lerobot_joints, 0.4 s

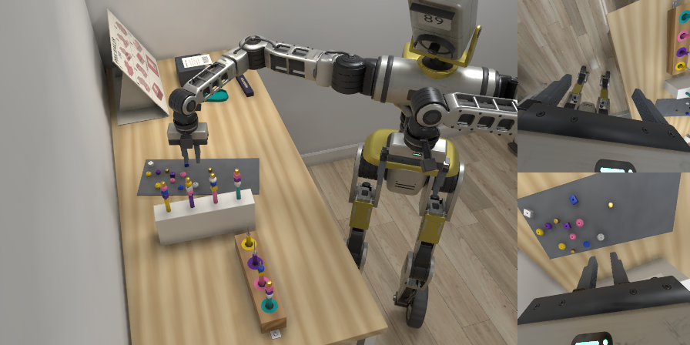R joints 95 106 -100 84 89 -85 -38, 244 -639 136, 0 1 -100, -27 96 1, 24. L joints 115 7 -89 82 -66 97 -103, 402 -33 341, 0 0 -100, 0 -100 0, 110. Torso joints 475. Base. Camera 1224 -125 1113, -69 -21 -69, -28 96 -2
{"right_j1.pos": 95.0, "right_j2.pos": 106.2, "right_j3.pos": -99.6, "right_j4.pos": 83.7, "right_j5.pos": 89.5, "right_j6.pos": -85.3, "right_j7.pos": -38.0, "right_grip.pos": 22, "left_j1.pos": 114.8, "left_j2.pos": 7.3, "left_j3.pos": -88.6, "left_j4.pos": 82.4, "left_j5.pos": -66.1, "left_j6.pos": 97.4, "left_j7.pos": -103.1, "left_grip.pos": 100, "t1.pos": 474.7, "forward.pos": 0.0, "left.pos": 0.0, "turn_left.pos": 0.0}

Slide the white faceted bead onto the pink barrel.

{"right_j1.pos": 92.5, "right_j2.pos": 103.4, "right_j3.pos": -113.5, "right_j4.pos": 79.0, "right_j5.pos": 93.6, "right_j6.pos": -69.2, "right_j7.pos": -36.5, "right_grip.pos": 22, "left_j1.pos": 114.7, "left_j2.pos": 7.4, "left_j3.pos": -88.7, "left_j4.pos": 82.6, "left_j5.pos": -66.2, "left_j6.pos": 97.3, "left_j7.pos": -103.0, "left_grip.pos": 100, "t1.pos": 475.9, "forward.pos": 0.0, "left.pos": 0.0, "turn_left.pos": 0.0}
